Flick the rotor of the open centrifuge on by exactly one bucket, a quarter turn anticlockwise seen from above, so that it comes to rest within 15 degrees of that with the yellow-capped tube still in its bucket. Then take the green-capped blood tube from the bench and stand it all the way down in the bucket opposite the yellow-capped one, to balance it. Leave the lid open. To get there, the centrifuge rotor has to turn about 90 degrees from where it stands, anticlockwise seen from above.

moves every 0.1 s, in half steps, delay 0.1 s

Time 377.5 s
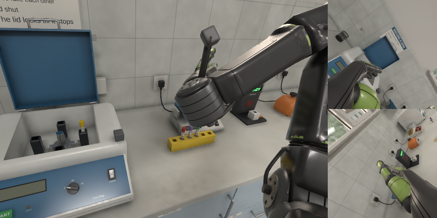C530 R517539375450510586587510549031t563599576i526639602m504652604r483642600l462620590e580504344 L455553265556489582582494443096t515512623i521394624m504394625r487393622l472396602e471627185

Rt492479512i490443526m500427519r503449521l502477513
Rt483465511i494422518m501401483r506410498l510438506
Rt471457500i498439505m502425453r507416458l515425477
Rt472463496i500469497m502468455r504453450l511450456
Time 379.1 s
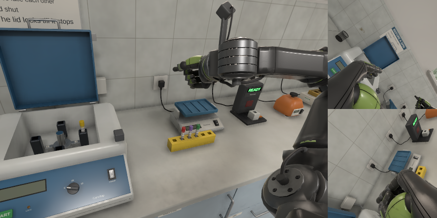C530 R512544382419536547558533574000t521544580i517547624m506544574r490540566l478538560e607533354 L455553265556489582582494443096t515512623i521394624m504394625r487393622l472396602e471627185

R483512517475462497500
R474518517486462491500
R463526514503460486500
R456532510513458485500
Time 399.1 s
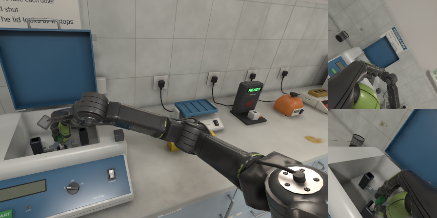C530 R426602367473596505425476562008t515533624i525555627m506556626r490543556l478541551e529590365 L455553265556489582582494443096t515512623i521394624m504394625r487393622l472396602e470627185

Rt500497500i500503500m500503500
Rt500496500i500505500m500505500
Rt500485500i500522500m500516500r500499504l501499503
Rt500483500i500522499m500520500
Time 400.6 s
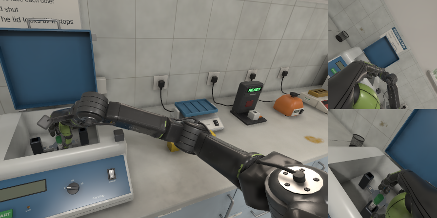C530 R426601367473596505425476562049t514515624i524579626m506579626r490540566l479539560e529590365 L455553265556489582582494443096t515512623i521394624m504394625r487393622l472396602e470627185

R503450497
R513426493
R527412487503498500500
R555424479507496501500
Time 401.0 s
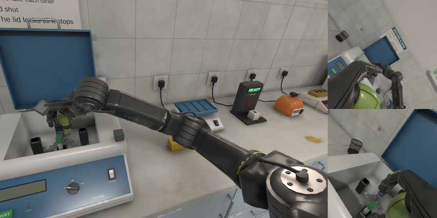C530 R428589367473596505425475562049t514515624i524579626m506579626r490540566l479539560e527586365 L455553265556488582582494443096t515512623i521394624m504394625r487393622l472396602e470627185

R584448471510494501500
R598466468511492500500e561496524
R601476465511492500500
R599482464510492499500
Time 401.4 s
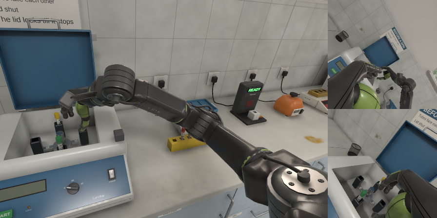C530 R446579361471595512423469556049t514515624i524579626m506579626r490540566l479539560e537582370 L455553265556489582582494443096t515512623i521394624m504394625r487393622l472396602e470627185

R595482465510492499500
R578484471508494497500
R559488478506496497500
R534494486
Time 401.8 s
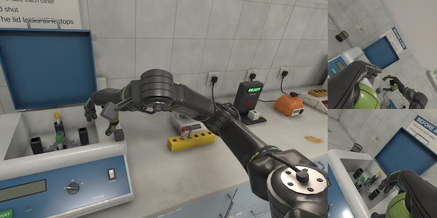C530 R465576355470594518421465550049t514515624i524579626m506579626r490540566l479539560e551579374 L455553265556489582582494443096t515512623i521394624m504394625r487393622l472396602e471627185

R511498494
hold
hold
hold
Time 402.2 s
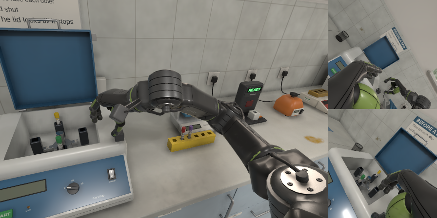C530 R467576354471594518420466549049t514515624i524579626m506579626r490540566l479539560e554578375 L455553265556489582582494443096t515512623i521394624m504394625r487393622l472396602e470627185

hold
R503496497
R503496497
R501496496
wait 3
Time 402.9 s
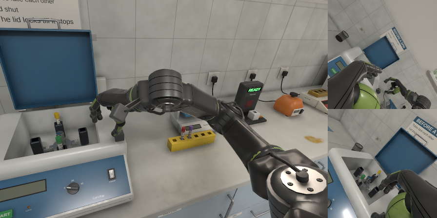C530 R467575354471594518420466549049t514515624i524579626m506579626r490540566l479539560e554578375 L455553265556489582582494443096t515512623i521394624m504394625r487393622l472396602e470627185

hold
hold
hold
hold
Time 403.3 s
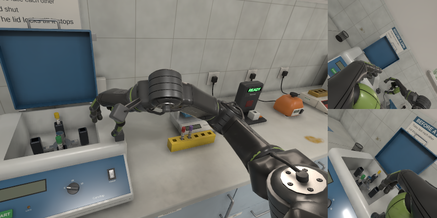C530 R467575354471594518420466549049t514515624i524579626m506579626r490540566l479539560e554578375 L455553265556489582582494443096t515512623i521394624m504394625r487393622l472396602e471627185

hold
hold
hold
hold
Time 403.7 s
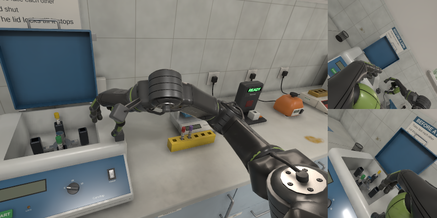C530 R467575354471594518420466549049t514515624i524579626m506579626r490540566l479539560e554578375 L455553265556489582582494443096t515512623i521394624m504394625r487393622l472396602e471627185

done
